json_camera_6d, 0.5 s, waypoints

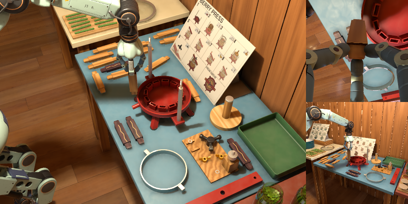R -79 -118 1337, 1 68 74, 89 33 -31, 16, tips 0 -20 146, 16 10 145, -8 5 142. Base. Camera 1136, -1 -68 -73
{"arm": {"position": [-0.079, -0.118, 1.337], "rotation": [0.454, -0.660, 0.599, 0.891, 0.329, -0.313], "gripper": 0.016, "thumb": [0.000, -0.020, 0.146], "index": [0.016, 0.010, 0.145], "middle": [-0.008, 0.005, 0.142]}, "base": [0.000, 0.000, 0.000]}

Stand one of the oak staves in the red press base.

{"arm": {"position": [-0.013, -0.080, 1.301], "rotation": [0.903, -0.325, 0.282, 0.430, 0.655, -0.621], "gripper": 0.002, "thumb": [0.000, -0.012, 0.143], "index": [0.010, 0.001, 0.141], "middle": [-0.008, 0.005, 0.142]}, "base": [0.000, 0.000, 0.000]}
